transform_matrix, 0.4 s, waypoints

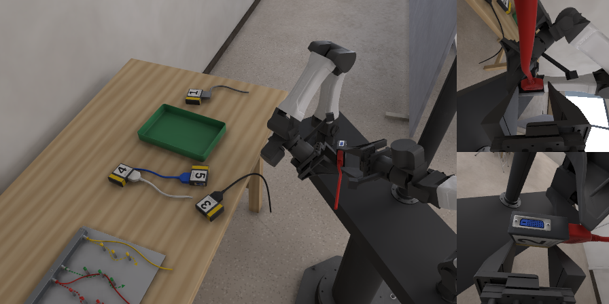R 154 -97 185, -49 70 -52, 60 70 38, 60. L 172 -74 247, 14 -92 -38, -8 -39 92, 58. Camera 724 499 1096, -24 -64 -73, -92 39 -4
right matrix: -0.627 0.603 -0.493 0.154 0.126 0.704 0.699 -0.097 0.768 0.376 -0.518 0.185; gripper: 0.060
left matrix: 0.987 -0.085 0.136 0.172 0.093 -0.390 -0.916 -0.074 0.131 0.917 -0.377 0.247; gripper: 0.058

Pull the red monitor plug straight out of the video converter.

right matrix: -0.627 0.603 -0.493 0.154 0.126 0.704 0.699 -0.097 0.768 0.376 -0.518 0.184; gripper: 0.050
left matrix: 0.987 -0.090 0.135 0.175 0.090 -0.388 -0.917 -0.081 0.135 0.917 -0.375 0.244
